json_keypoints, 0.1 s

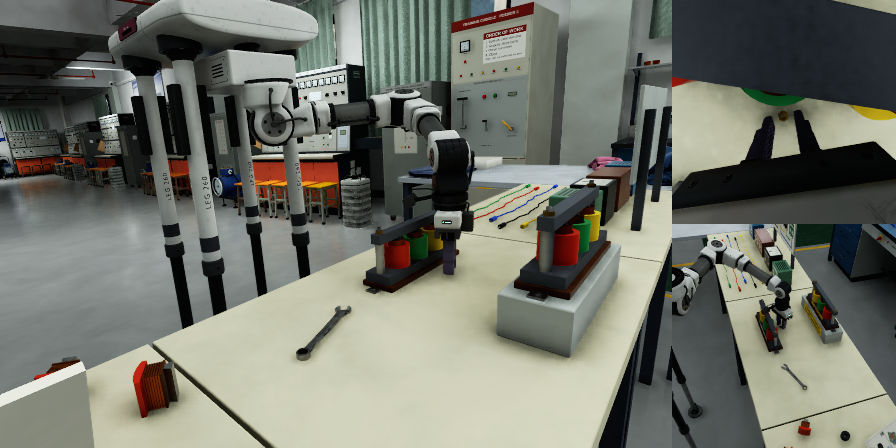R 706 74 18, 0 0 -100, -40 92 0, 28. Base. Camera 1083 -609 312, -70 67 -25, 71 70 -7
{"arm": {"points": [705.9, 73.1, 138.3, 715.7, 51.4, 18.2, 696.4, 95.8, 18.4]}, "base": [0.0, 0.0, 0.000]}

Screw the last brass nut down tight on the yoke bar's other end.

{"arm": {"points": [705.5, 73.2, 133.8, 715.4, 51.5, 13.7, 696.1, 96.0, 13.9]}, "base": [-0.1, 0.0, 0.000]}
